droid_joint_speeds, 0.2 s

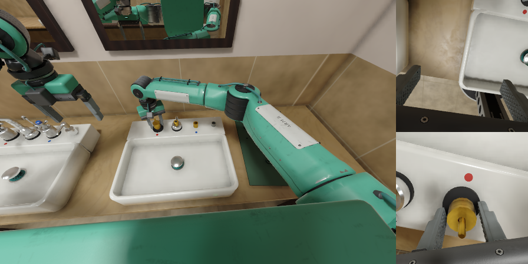R joints 84 -8 -91 62 85 -87 -133, 606 172 132, 0 0 -100, -40 92 0, 43. L joints 102 68 -77 122 -73 108 -123, 446 334 350, 0 0 -100, 0 -100 0, 110. Torso joints 643. Base. Camera 132 -3 629, 63 -5 -77, -8 -100 0

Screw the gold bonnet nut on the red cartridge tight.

[0.00, 0.00, 0.00, -0.01, 0.00, -0.01, 0.01, 0.71, 0.00, 0.00, 0.00, 0.00, 0.00, 0.00, 0.00, 0.00, 0.000, 0.000, 0.000, 0.00]
